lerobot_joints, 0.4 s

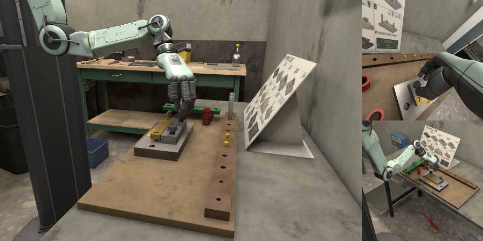R joints -62 8 95 -32 -84 58, 411 405 118, 0 0 -100, 100 2 0, 31, tips 19 31 149, 31 81 150, 8 82 150, -13 49 80. Torso joints 839. Base. Camera 1065 107 321, -86 39 -33, 41 91 2
{"j1.pos": -61.5, "j2.pos": 8.1, "j3.pos": 95.0, "j4.pos": -31.9, "j5.pos": -83.6, "j6.pos": 58.4, "grip.pos": 27, "thumb_x.pos": 18.9, "thumb_y.pos": 30.8, "thumb_z.pos": 148.8, "index_x.pos": 30.6, "index_y.pos": 81.0, "index_z.pos": 150.2, "middle_x.pos": 7.9, "middle_y.pos": 81.7, "middle_z.pos": 149.8, "ring_x.pos": -13.4, "ring_y.pos": 48.6, "ring_z.pos": 79.6, "t1.pos": 838.8, "forward.pos": 0.0, "left.pos": 0.0, "turn_left.pos": 0.0}

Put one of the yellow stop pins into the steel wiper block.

{"j1.pos": -61.5, "j2.pos": 8.2, "j3.pos": 95.4, "j4.pos": -31.9, "j5.pos": -84.2, "j6.pos": 58.1, "grip.pos": 32, "thumb_x.pos": 19.4, "thumb_y.pos": 22.3, "thumb_z.pos": 150.3, "index_x.pos": 29.1, "index_y.pos": 92.5, "index_z.pos": 152.2, "middle_x.pos": 7.4, "middle_y.pos": 72.2, "middle_z.pos": 142.7, "ring_x.pos": -13.1, "ring_y.pos": 48.7, "ring_z.pos": 78.8, "t1.pos": 838.8, "forward.pos": 0.2, "left.pos": 0.0, "turn_left.pos": 0.0}
